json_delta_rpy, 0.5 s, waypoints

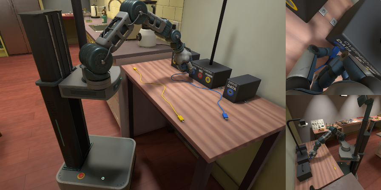R 593 218 61, 49 20 -85, 46 -89 5, 13, tips 0 -16 157, -23 0 94, 0 15 159, 16 0 122. Base. Camera 405 -829 482, -9 86 -51, 99 11 1

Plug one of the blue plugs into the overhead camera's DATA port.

{"arm": {"position": {"x": 3.6, "y": 1.9, "z": 2.5}, "rotation": {"roll": 0.2, "pitch": -0.2, "yaw": 0.0}, "grip": 0.00, "thumb": {"thumb_x": 0.0, "thumb_y": 8.9, "thumb_z": -4.2}, "index": {"index_x": -0.5, "index_y": 0.0, "index_z": 4.3}, "middle": {"middle_x": 0.0, "middle_y": -13.8, "middle_z": -7.0}, "ring": {"ring_x": 7.6, "ring_y": 0.0, "ring_z": -13.5}}}
